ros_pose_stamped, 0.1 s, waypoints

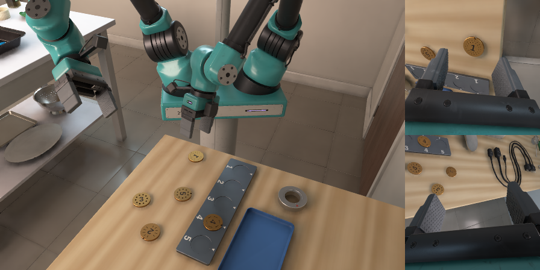R 563 -346 249, 77 41 -49, 64 -49 60, 94. L 440 -120 79, 27 -20 -94, -64 69 -33, 68. Camera 1143 -145 637, -77 5 -63, 6 100 0
right_pose: {position: {x: 0.5626, y: -0.3461, z: 0.2487}, orientation: {x: 0.700, y: 0.503, z: 0.502, w: 0.068}}
right_gripper: {position: 0.0940}
left_pose: {position: {x: 0.4396, y: -0.1203, z: 0.0788}, orientation: {x: -0.363, y: 0.916, z: -0.145, w: 0.088}}
left_gripper: {position: 0.0676}

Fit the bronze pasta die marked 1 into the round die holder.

left_pose: {position: {x: 0.4401, y: -0.1201, z: 0.0791}, orientation: {x: -0.366, y: 0.915, z: -0.144, w: 0.087}}
